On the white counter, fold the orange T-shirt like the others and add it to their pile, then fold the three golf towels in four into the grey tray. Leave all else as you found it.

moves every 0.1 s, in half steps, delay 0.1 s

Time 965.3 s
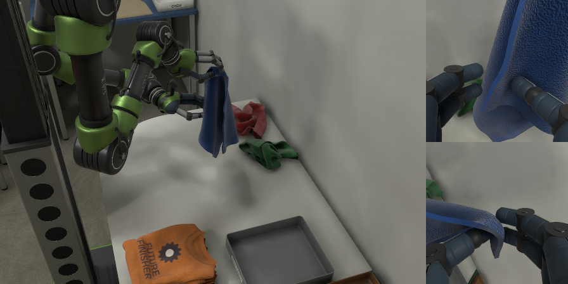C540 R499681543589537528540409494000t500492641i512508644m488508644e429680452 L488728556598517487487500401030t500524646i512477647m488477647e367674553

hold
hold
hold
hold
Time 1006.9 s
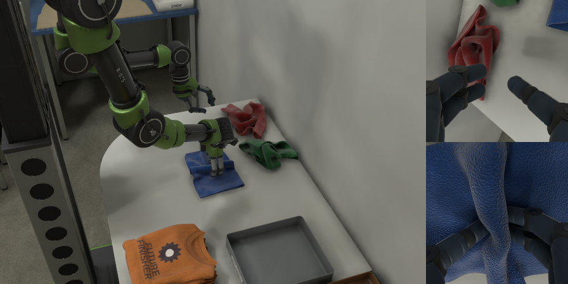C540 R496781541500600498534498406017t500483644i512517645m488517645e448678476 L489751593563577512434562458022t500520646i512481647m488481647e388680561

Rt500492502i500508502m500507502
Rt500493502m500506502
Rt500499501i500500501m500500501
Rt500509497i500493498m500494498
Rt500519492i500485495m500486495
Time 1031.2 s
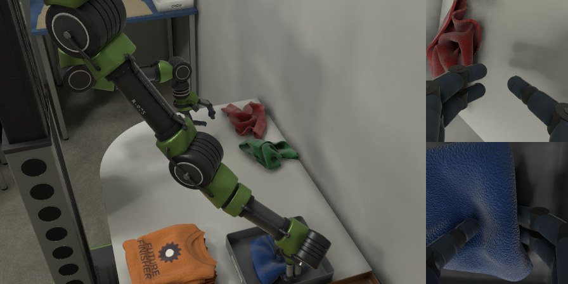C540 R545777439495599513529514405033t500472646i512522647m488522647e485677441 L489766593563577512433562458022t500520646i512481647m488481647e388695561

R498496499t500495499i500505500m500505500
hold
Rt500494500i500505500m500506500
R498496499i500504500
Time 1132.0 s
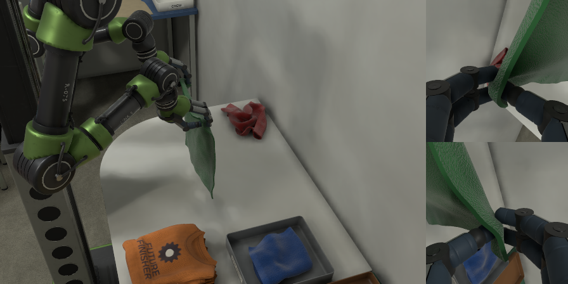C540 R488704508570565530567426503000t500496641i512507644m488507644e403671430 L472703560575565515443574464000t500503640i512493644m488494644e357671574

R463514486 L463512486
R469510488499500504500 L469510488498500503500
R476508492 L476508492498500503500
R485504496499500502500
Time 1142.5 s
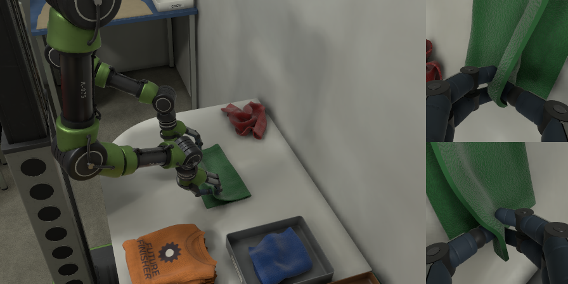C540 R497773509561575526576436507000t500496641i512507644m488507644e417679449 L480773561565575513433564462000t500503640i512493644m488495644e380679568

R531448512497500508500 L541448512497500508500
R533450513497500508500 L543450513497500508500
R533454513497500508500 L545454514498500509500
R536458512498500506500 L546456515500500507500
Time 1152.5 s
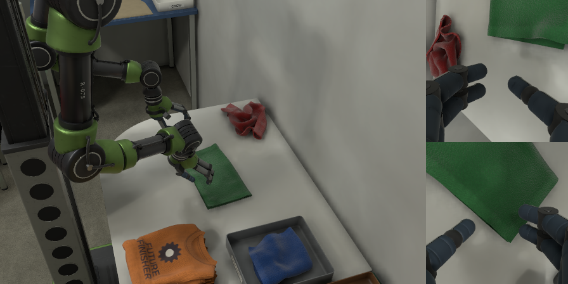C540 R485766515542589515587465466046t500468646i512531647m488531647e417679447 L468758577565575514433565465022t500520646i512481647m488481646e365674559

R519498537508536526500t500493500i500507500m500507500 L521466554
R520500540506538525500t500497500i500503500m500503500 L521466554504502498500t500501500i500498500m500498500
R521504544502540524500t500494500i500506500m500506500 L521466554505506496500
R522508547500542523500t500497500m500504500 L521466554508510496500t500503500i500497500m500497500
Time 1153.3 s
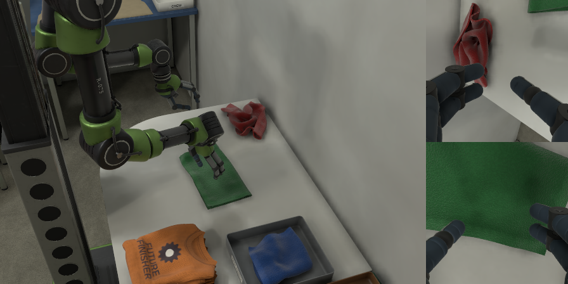C540 R492768529521598505569489428068t500457646i512542647m488542647e432681460 L476747594568572513432568474028t500523646i512478647m488478646e375677553

R521524541499542522500t500494500i500506500m500506500 L527462554506516495500i500498500m500498500
R517524533499542522500 L528462552508516496500t500503500i500498500m500497500
R511526521498536519500t500496500i500504500m500504500 L530462553508514496500m500498500
R506526512498530516500 L530462553508514496500t500503500i500498500m500498500
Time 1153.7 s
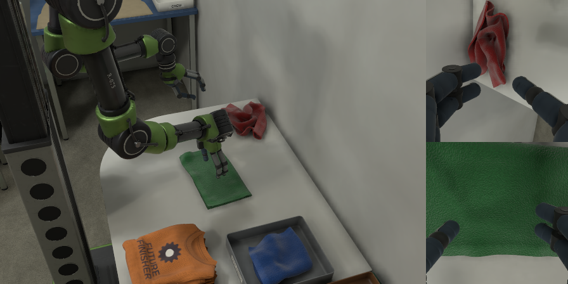C540 R495771536510600500553495415079t500451646i512547647m488547647e441680469 L480742602570570509432571482032t500525646i512476647m488476646e382679554

R504528505500520510500 L528464549506514495500
R500530500 L526466545505514496500i500498500m500498500
R498528499 L525470540505512496500
R498526499 L520474533505510496500
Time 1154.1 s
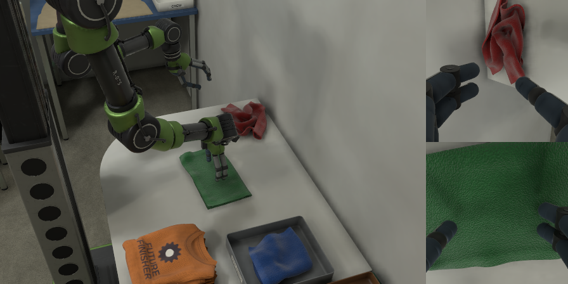C540 R497776538501600499539498408084t500449646i512550647m488550647e446679473 L486736611573568506432573490037t500528646i512474647m488474647e389680558

R498518499 L515480524504508498500
R500512500 L509486517
R498506499
hold
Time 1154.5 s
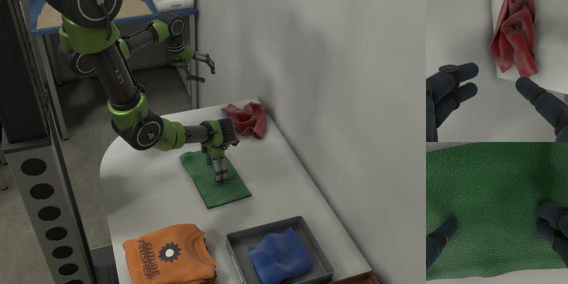C540 R497780538501600499538499407084t500449646i512550647m488550647e448678474 L489732617574567503433574496039t500528646i512473647m488472647e393680561

hold
Ri500500499
Rt500500499m500501499
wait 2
Rm500501500
R497500498t500499500 L500496497
hold
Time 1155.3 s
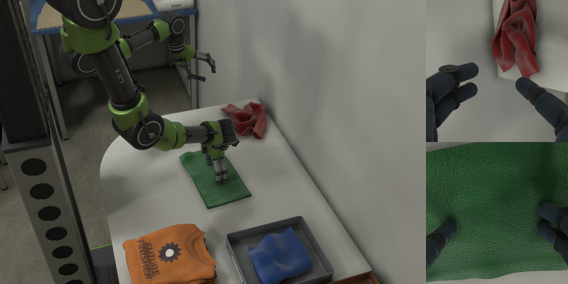C540 R497781538501600499538499408085t500449645i512550646m488551646e448678474 L490731617574567503433574496039t500528646i512473647m488472647e393681561

hold
hold
R500504497t500500501
R500506497i500500501
R498506499
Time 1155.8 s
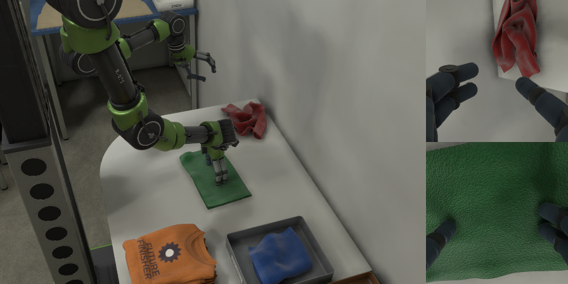C540 R496781538501600499538499408086t500448645i512550646m488551646e448678474 L490731617574567503433574496039t500528646i512473647m488472647e393681561

Rm500500501
hold
L498500499
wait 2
Rt500505500i500497500m500497500
Rt500518499i500487500m500487500
Rt500530496i500477498m500477498
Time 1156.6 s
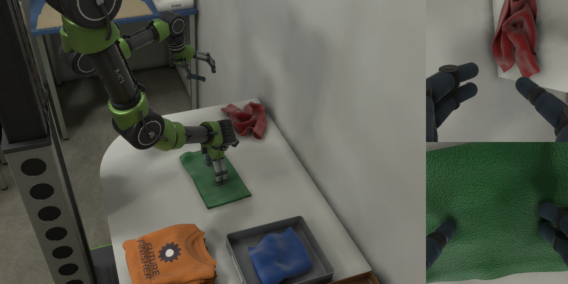C540 R496781538501600499538499408085t500448646i512550647m488551647e448678475 L490731617574567503433574496039t500528646i512473647m488472647e393681561

Rt500530494i500475497m500475497
Rt500520495i500480497m500480497
R498502499500500500500t500508499i500488499m500488499
Rt500501502
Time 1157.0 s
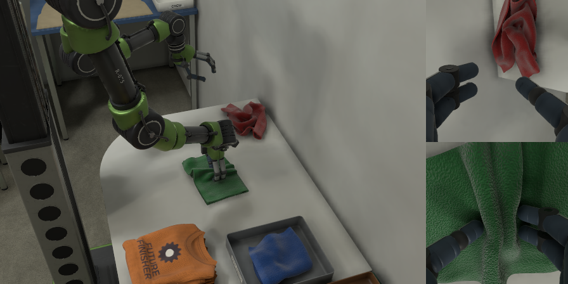C540 R496782538501600499538499408030t500480641i512526644m488527644e448678475 L490731617574567503433574496039t500528646i512473647m488472647e393681561

Rt500498503i500497501m500498501
Rt500493503i500504502m500504502
R498502499t500482503i500515502m500515502
Rt500476503i500521502m500521502
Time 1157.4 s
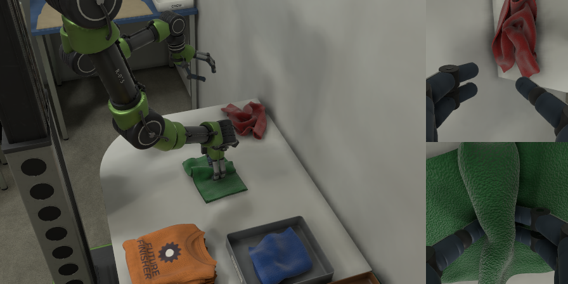C540 R496781538501600499538498408025t500480643i512522645m488522645e448678475 L490731617574567503433574496039t500528646i512473647m488472647e393681561

Rt500478501i500521501m500520501
Rt500483500i500517500m500517500
Rt500488499i500512499m500512499
Rt500491500i500509500m500509500
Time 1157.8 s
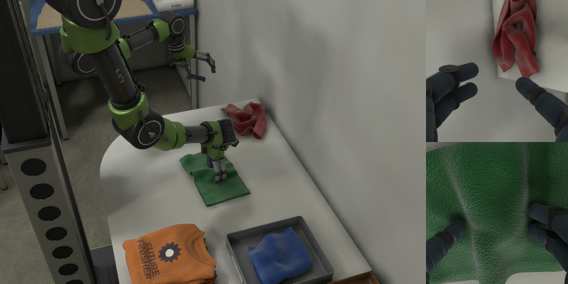C540 R496781538501600499538499408065t500458646i512540647m488540646e448678475 L490731617574567503433574496039t500528646i512473647m488472647e393681561

Rt500497500i500503500m500503500
Rt500514499i500489500m500489500
Rt500529496i500477498m500477498
Rt500538491i500469496m500469496
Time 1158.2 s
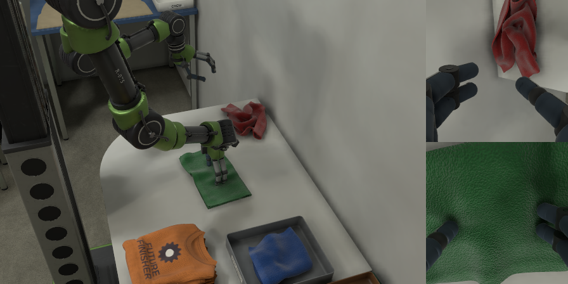C540 R496781538501600499538499408078t500452645i512547646m488547646e448678475 L490731617574567503433574496039t500528646i512473647m488472647e393681561

Rt500530491i500474495m500474495
Rt500516496i500482497m500482497
Rt500503502i500492500m500492500
Rt500497505i500498502m500498502
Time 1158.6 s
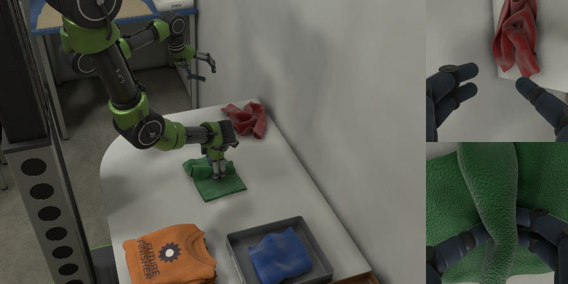C540 R496782538501600499538498408012t500488638i512517642m488517642e448678475 L490731617574567503433574496039t500528646i512473647m488472647e393681561

Rt500495504i500501502m500501502
Rt500488504i500509502m500509502
Rt500480503i500517502m500517502
Rt500479503i500519502m500519502
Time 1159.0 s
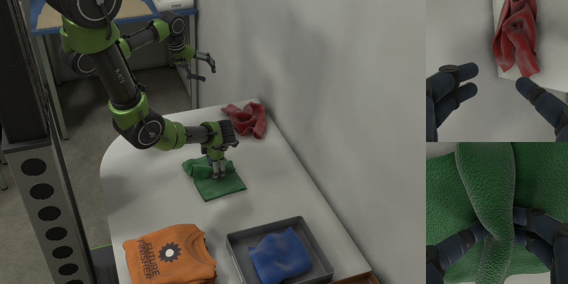C540 R496782538501600499538498408018t500483643i512518645m488518644e448678475 L490731617574567503433574496039t500528646i512473647m488472647e393681561

Rt500481502i500518502m500518502
Rt500486501i500514501m500514501
Rt500489500i500510500m500510500
Ri500507500m500507500
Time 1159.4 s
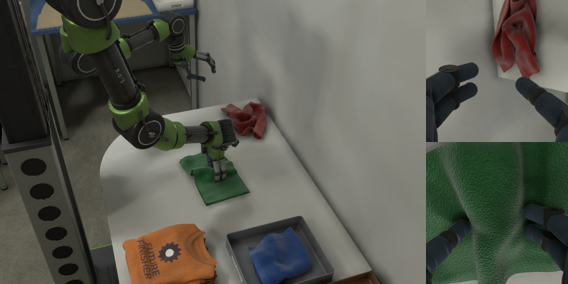C540 R497781538501600499538499408055t500464645i512535646m488535646e448678475 L490731617574567503433574496039t500528646i512473647m488472647e393681561

Rt500505500i500496500m500497500
Rt500521497i500484498m500484498
Rt500533492i500474496m500474496
Rt500534489i500472494m500472494
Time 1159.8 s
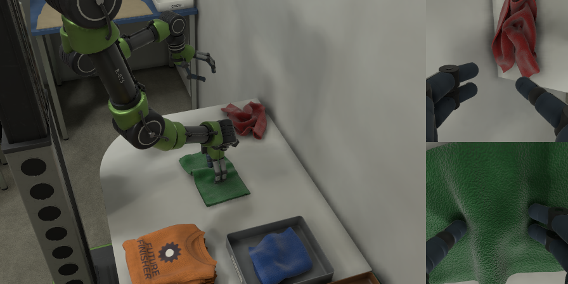C540 R496781538501600499538499408063t500459645i512540646m488540646e448678475 L490731617574567503433574496039t500528646i512473647m488472647e393681561

Rt500522492i500479495m500479495
Rt500509499i500488498m500488498
R498500499t500500503i500495501m500495501
Rt500498503i500498501m500498501
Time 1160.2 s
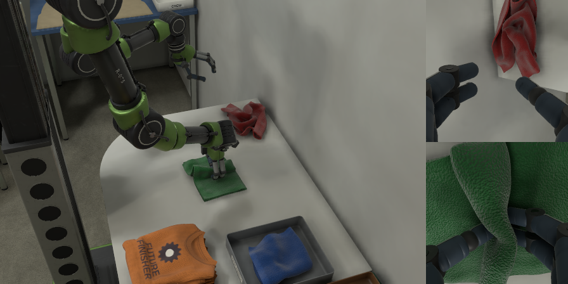C540 R496782538501600499538498408008t500490638i512515643m488515643e448678475 L490731617574567503433574496039t500528646i512473647m488472647e393681561

Rt500491504i500504502m500505502
Rt500483505i500512502m500512502
Rt500482504i500515502m500515502
Rt500484503i500515502m500515502
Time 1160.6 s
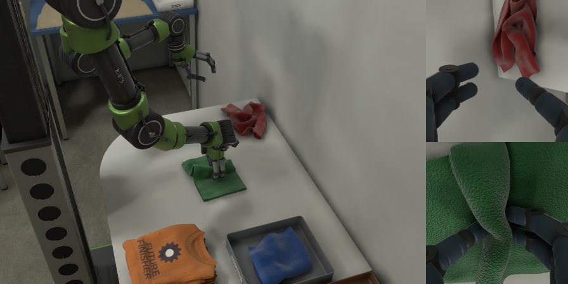C540 R496782538501600499538499408019t500482643i512518645m488518645e448678475 L490731617574567503433574496039t500528646i512473647m488472647e393681561

Rt500487502i500512502m500512502
Rt500490501i500509501m500509501
Rt500492501i500507501m500507501
hold
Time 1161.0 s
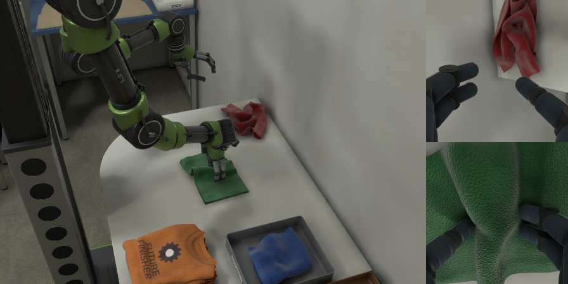C540 R497781538501600499538499408046t500468645i512531647m488531646e448678475 L490731617574567503433574496039t500528646i512473647m488472647e393681561

Rt500505500i500497500m500497500
Rt500517496i500487498m500487498
Rt500528491i500478495m500479495
Rt500527490i500477494m500478494
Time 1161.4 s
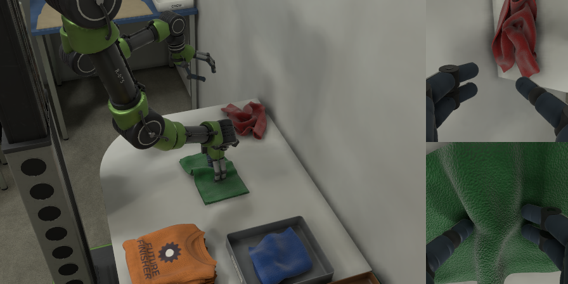C540 R497781538501600499538499408049t500466646i512533647m488533647e448678475 L490731617574567503433574496039t500528646i512473647m488472647e393681561

Rt500514496i500486497m500486497
Rt500502502i500495500m500495500
Rt500498503i500498501m500499501 L497498498
Rt500496503i500499501m500500501
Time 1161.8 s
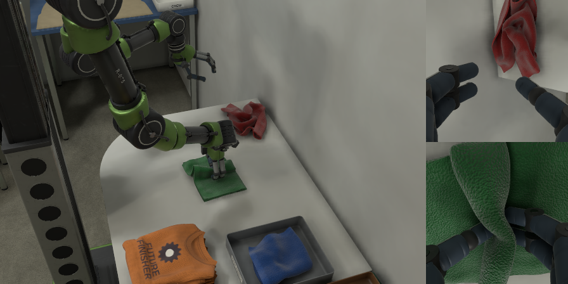C540 R496782538501600499538498408009t500489640i512515644m488515643e448678475 L490731617574567503433574496039t500528646i512473647m488472647e393681561

Rt500496503i500500501m500500501
Rt500496503i500501501m500501502
Rt500496502
Ri500501501
hold
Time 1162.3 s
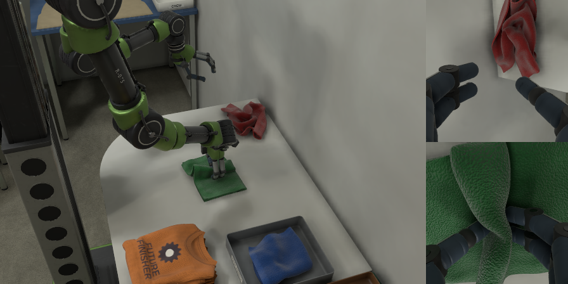C540 R496781538501600499538499408014t500485643i512516645m488516645e448678475 L490731617574567503433574496039t500528646i512473647m488472647e393680561

Rt500496501i500503501m500503501
Rt500492502i500507501m500508501
Rt500489502i500511501m500511501
Rt500489501i500511501m500511501
Rt500490501i500510501m500510501
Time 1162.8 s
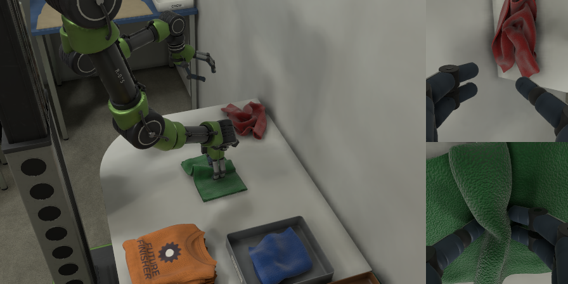C540 R496781538501600499538499408024t500479645i512520646m488520646e448678475 L490731617574567503433574496039t500528646i512473647m488472647e393681561

Rt500492501i500508501m500508501
Rt500494501i500506501m500507501
Rt500498501i500501501m500502501
Rt500508498i500494499m500494499
Rt500521493i500484496m500484496
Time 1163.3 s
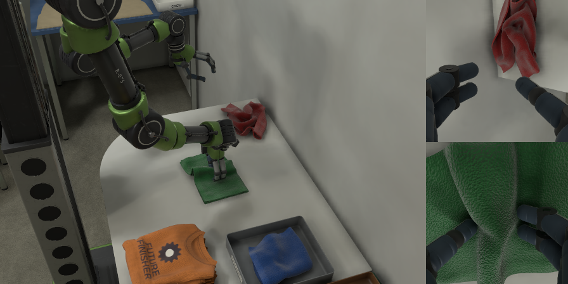C540 R497781538501600499538499408041t500471645i512528646m488529646e448678475 L490731617574567503433574496039t500528646i512473647m488472647e393681561

Rt500531487i500476492m500475492
Ri500479493m500479493
Rt500511497i500489498m500488498
Rt500506499i500493499m500493499
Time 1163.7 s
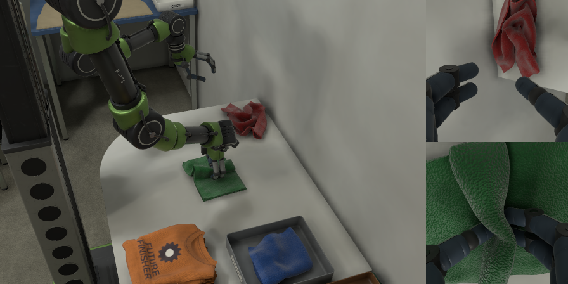C540 R496782538501600499538498408007t500490639i512514642m488514643e448678475 L490731617574567503433574496039t500528646i512473647m488472647e393681561

Rt500503501i500496500m500495500
Rt500496503i500502501m500502501
Rt500490504i500507502m500507502
Rt500489504i500508502m500508502
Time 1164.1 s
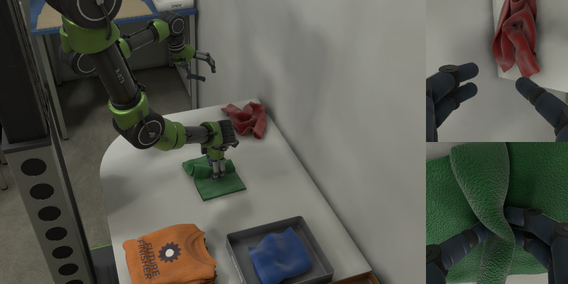C540 R496782538501600499538498408010t500488642i512515644m488515644e448678475 L490731617574567503433574496039t500528646i512473647m488472647e393681561

Rt500489503i500508502m500508502
Rt500495502i500503502m500503502
Rt500503499i500498500m500498500
Rt500513496i500491498m500491498
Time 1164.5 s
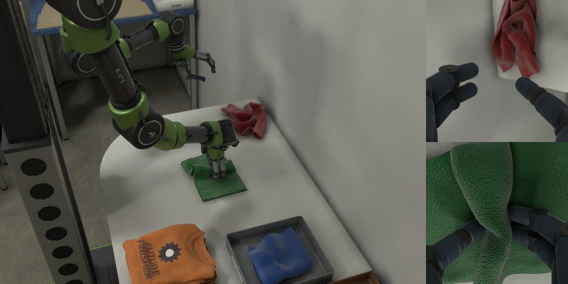C540 R497781538501600499538499408025t500479645i512520646m488520646e448678475 L490731617574567503433574496039t500528646i512473647m488472647e393680561

Rt500521492i500485495m500485495
hold
Rt500510497i500491498m500491498
Rt500511496i500491498m500491498
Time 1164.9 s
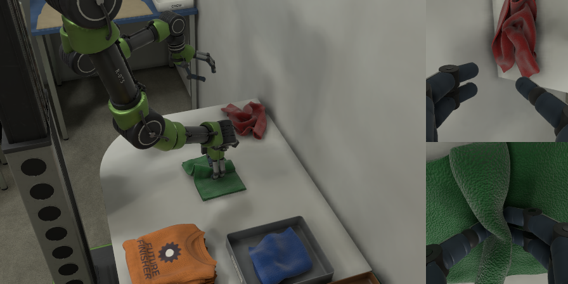C540 R496782538501600499538498408009t500488642i512514644m488514644e448678475 L490731617574567503433574496039t500528646i512473647m488472647e393681561

hold
Rt500518491i500485494m500485494
Rt500524486i500480491m500480491
Rt500524486i500480491m500479491
Rt500524486i500480491
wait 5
R498500499
R497496498
R497494498
R498490499
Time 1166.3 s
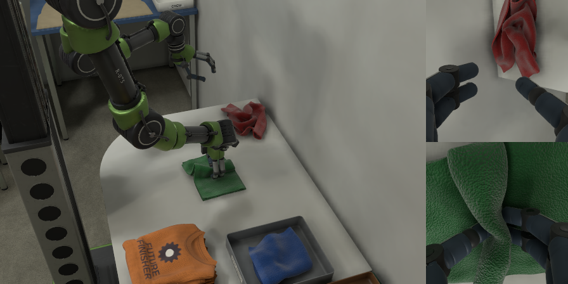C540 R496781538501600499538498408006t500489642i512512644m488512645e448678475 L490731617574567503433574496039t500528646i512473647m488472647e393681561

R498486499
R500480497
R500478497
R500474497
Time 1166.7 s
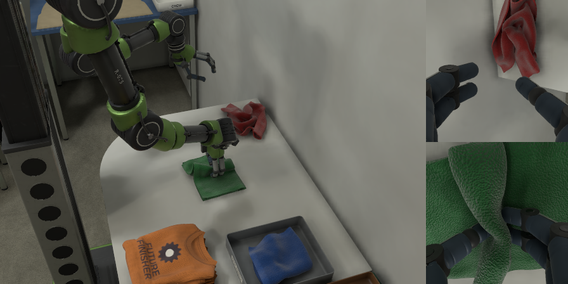C540 R496780538501600499538498408006t500489642i512512644m488512645e447679474 L490731617574567503433574496039t500528646i512473647m488472647e393681561

R498472499
R498468499502500501500
R498466499
R498464499
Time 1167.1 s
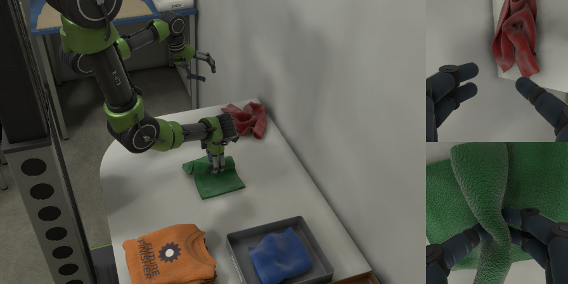C540 R496775538501600499538499408006t500489642i512512644m488512645e445679472 L490731617574567503433574496039t500528646i512473647m488472647e393681561

R498462499
R498462499
R498460499
R500458497502500501500
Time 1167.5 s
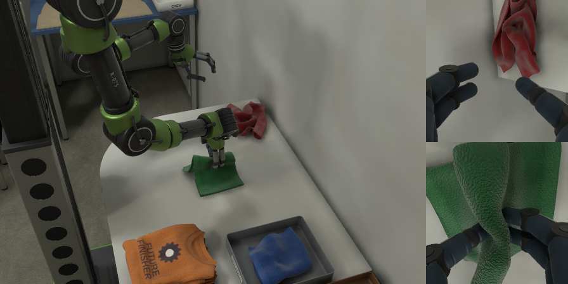C540 R496770538500600499538499408006t500489642i512512644m488512645e443680470 L490731617574567503433574496039t500528646i512473647m488472647e393681561

R501456496
R505454491
R508454486500502500500
R513452480
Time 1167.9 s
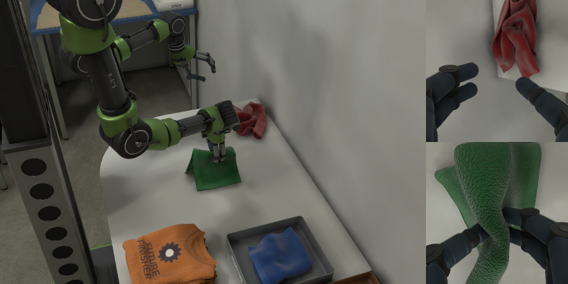C540 R497762537500600500538500408006t500489643i512512644m488512645e441680468 L490731617574567503433574496039t500528646i512473647m488472647e393681561

R517452475
R519454469
R518460466500502500500
R521466463
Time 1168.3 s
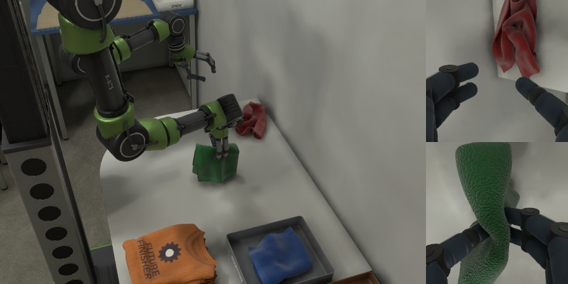C540 R499754534500600500537500407006t500489643i512512644m488512645e439680466 L490731617574567503433574496039t500528646i512473647m488472647e393681561

R522472464
R525476461500502500500
R527480458500502500500
R529480452
